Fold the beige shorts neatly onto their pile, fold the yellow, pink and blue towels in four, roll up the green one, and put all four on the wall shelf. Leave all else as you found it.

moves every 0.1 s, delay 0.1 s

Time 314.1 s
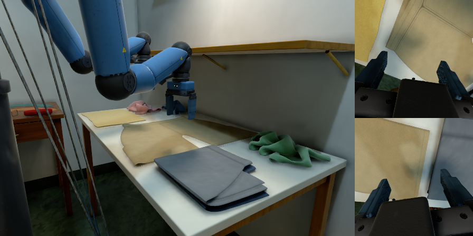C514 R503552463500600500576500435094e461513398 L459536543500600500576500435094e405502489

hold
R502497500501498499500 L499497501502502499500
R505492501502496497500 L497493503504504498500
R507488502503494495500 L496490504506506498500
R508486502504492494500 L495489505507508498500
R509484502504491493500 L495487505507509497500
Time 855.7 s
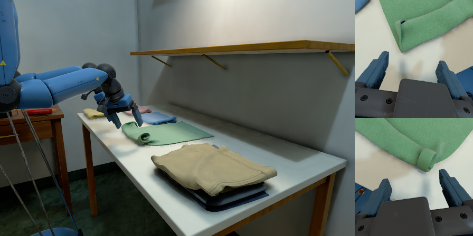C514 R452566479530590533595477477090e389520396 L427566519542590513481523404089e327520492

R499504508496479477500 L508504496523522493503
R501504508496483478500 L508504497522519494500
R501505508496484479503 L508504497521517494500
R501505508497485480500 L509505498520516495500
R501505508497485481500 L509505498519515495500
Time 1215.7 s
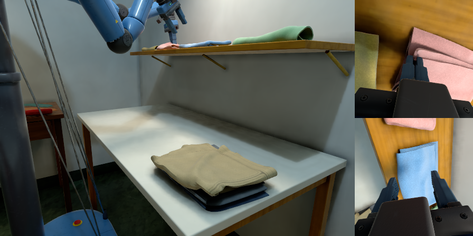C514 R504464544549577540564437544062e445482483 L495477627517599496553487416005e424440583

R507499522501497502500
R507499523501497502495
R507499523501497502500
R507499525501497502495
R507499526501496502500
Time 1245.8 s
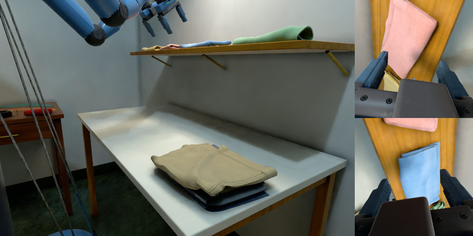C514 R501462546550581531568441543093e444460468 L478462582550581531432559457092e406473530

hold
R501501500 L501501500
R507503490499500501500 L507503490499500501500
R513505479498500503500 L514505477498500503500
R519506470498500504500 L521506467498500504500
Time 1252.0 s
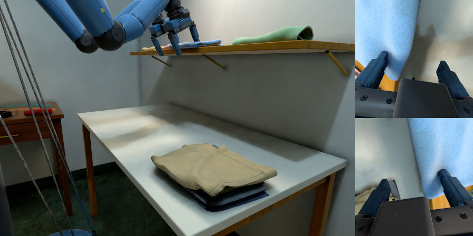C514 R512490505537590524576456548094e447481441 L492490537538590524424544452093e406482506

R496506498500501500500 L495507497499500501500
R496506498500501500500 L496507497500500501500
R498506499501500498500 L498507499501500499500
R500507500503500496497 L500507500503500496500
R502507501504500494500 L501508501504500494500
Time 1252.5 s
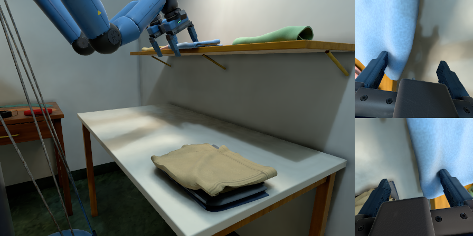C514 R511490504542587526574450546094e444484438 L491490536542587526426549453093e403484504

R503507502505500492495 L502508501505500493496
R503508502505500491500 L502509502506500492500
R503509502506500491497 L503509502506500491495
R504508502506500491500 L503508502505500491500
R504507502505500492495 L503507502505500492495
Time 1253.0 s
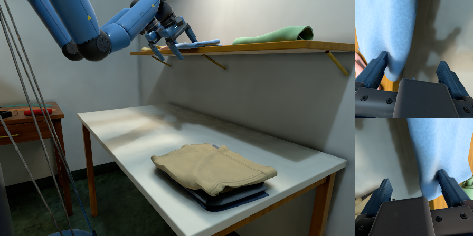C514 R512492505556575535563433539087e437490431 L492492537556575535436566460090e393490501

R504506502503500494500 L503506502504500494500
R503505502502500497495 L503505502502500497495
R503503503501500499500 L504503503501500499500
R504503503500500500495 L504503503500500500495
R505501503500500500500 L505501503500500500500
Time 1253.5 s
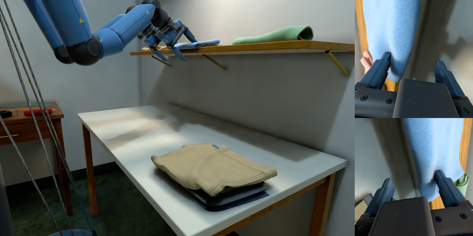C514 R514492506565565541555424534079e433492427 L493492538564565540445576465082e387492499

R505500503500500500495 L505500503500500501495
R506498504 L506498504500500501500
R506498504500500500495 L505498504500500500495
R505497503 L505497503
R504496502500500499495 L504496502500500500495
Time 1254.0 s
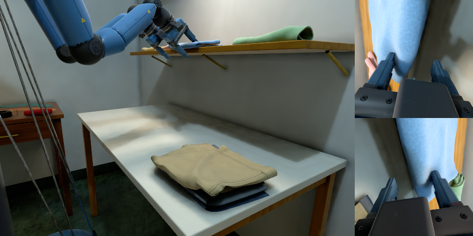C514 R516490507566563541553422533065e434492428 L495490540566563541446577466068e389492499

R503496503 L503496502500500499500
R503496503500500500495 L503496502500500499495
R503496502 L503496502
R502496501500500500495 L503496502500500500495
R502496501 L502496502
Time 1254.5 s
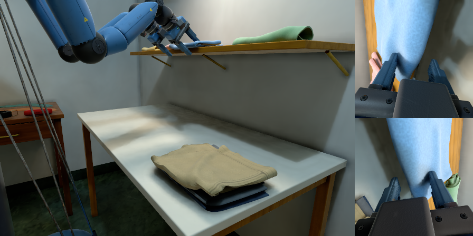C514 R518488508567562541553422533055e436491429 L497488541566563541447578466058e390491500

R502496502500500500495 L502496501500500500495
R502496502 L502496501
R502496501500500500495 L502496501500500500495
hold
R500499500500500500495 L500499500500500500495
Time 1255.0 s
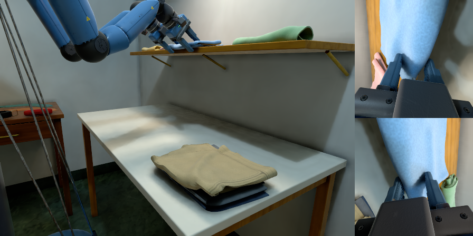C514 R519486509567562541553422533040e437490431 L498486541566563541447578466043e392490501

hold
R500500500500500500495 L500500500500500500495
hold
R500500500500500500495 L500500500500500500495
hold
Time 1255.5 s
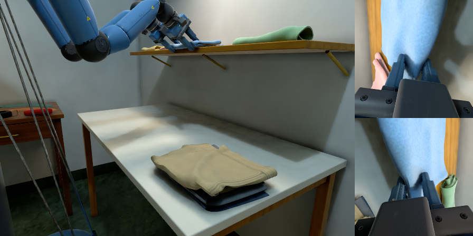C514 R519486509567562541553422533030e437490431 L498486541566563541447578466033e393490501

R499500499500500500495 L499500500500500500495
hold
R500501500500500500495 L500500499500500500495
L500500500
R500501500500500500495 L500501500500500501495
